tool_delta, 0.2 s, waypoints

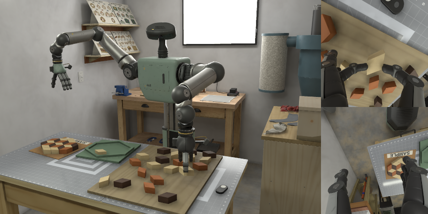R -647 296 1845, 0 100 0, 81 0 -58, 126, tips 0 -75 145, 23 74 147, 0 74 147, -23 74 147. L 92 534 1116, 0 100 -1, -8 -1 -100, 29, tips 0 25 129, 23 -89 139, 0 -22 130, -23 -89 139. Base. Camera 1570, -1 23 97, 100 2 0

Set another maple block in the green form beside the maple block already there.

R500499501 L430449487500500501485t500497499i500503502m500504498r500503502 B500500500
